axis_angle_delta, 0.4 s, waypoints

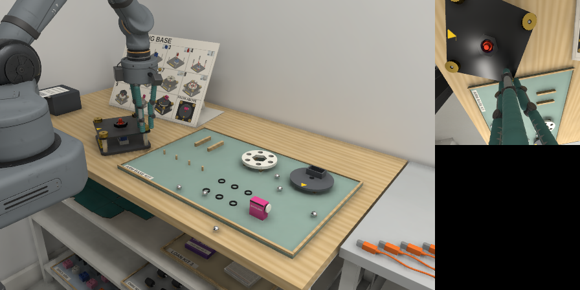R 501 195 876, 0 0 -100, 84 54 0, 24. Camera -171 -648 1319, 69 58 -43, 64 -77 1

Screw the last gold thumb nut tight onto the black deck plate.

rotation: 0.00 0.00 -1.00 51.9; gripper: 1.9
